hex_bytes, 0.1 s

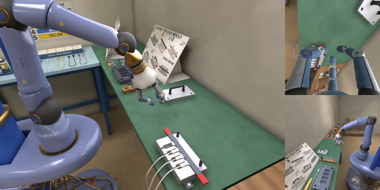R 40 389 554, 41 91 6, 89 -42 20, 28, tips 0 -22 147, 19 11 147, -19 11 147. Base. Camera 532, -2 55 83, 100 4 0

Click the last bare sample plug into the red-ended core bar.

8D881A7E47D4840658CE5800800800800800800800800800800800800
